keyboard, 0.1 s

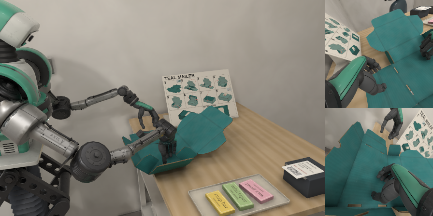R -22 607 1002, 0 100 0, 0 0 100, 44, tips 16 17 124, 21 76 125, 4 76 125, -13 77 122, -28 78 109. L -98 550 1243, 9 94 -34, -97 0 -25, 44, tips 15 -18 124, 21 -76 126, 4 -77 125, -13 -77 122, -27 -79 109. Base. Camera 624, -2 35 94, 100 5 0

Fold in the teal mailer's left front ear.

R> x15 L> a22 f3 s4 i4 e3 l4
